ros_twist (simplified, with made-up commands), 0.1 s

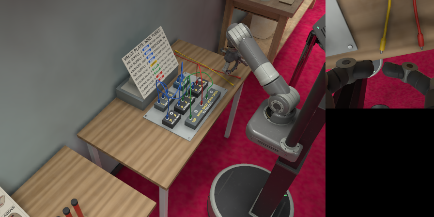R 487 -372 952, -14 3 -99, -25 -97 0, 11, tips 0 -20 156, 30 120 161, 0 14 157, -30 124 158. Base. Camera -70 1207 2344, 39 -55 -74, -81 -59 0

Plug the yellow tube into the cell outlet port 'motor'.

twist: {linear: {x: -0.002, y: -0.023, z: -0.141}, angular: {x: 0.02, y: 0.41, z: -0.18}}
gripper: {position: 0.016}
thumb: {thumb_x: 0.000, thumb_y: 0.000, thumb_z: 0.000}
index: {index_x: 0.000, index_y: 0.009, index_z: -0.004}
middle: {middle_x: 0.000, middle_y: 0.000, middle_z: 0.000}
ring: {ring_x: 0.000, ring_y: 0.000, ring_z: 0.000}
cmd_vel: {linear: {x: 0.000, y: 0.000}, angular: {z: 0.00}}
